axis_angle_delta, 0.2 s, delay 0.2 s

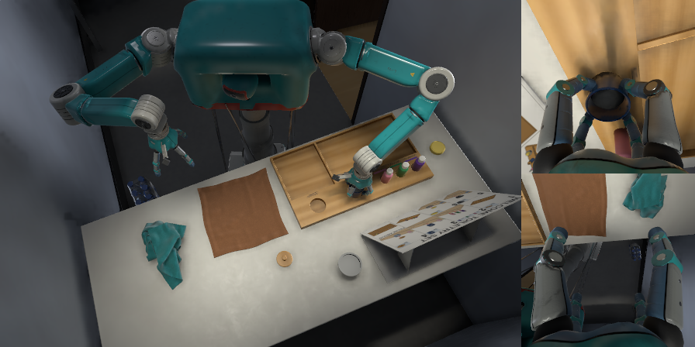R 372 -201 360, 1 1 -100, -43 -90 -1, 126, tips 0 -73 123, 72 0 123, 0 72 123, -72 0 123. L 326 397 59, -1 0 -100, -57 -82 1, 49, tips 0 31 123, 31 0 122, 0 -32 123, -31 0 123. Base. Camera 909 164 1355, -43 -8 -90, -6 100 -6

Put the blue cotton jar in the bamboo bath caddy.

right position: 0.0 0.0 0.0; thumb: 0.0 0.0 0.0; index: 0.0 0.0 0.0; middle: 0.0 0.0 0.0; ring: 0.0 0.0 0.0
left position: 0.1 0.0 0.0; rotation: -0.37 -0.92 0.12 0.1; gripper: 5.7; thumb: 0.0 0.4 0.0; index: 0.4 0.0 0.0; middle: 0.0 -0.4 0.0; ring: -0.4 0.0 0.0
base: 0.0 0.0 0.0
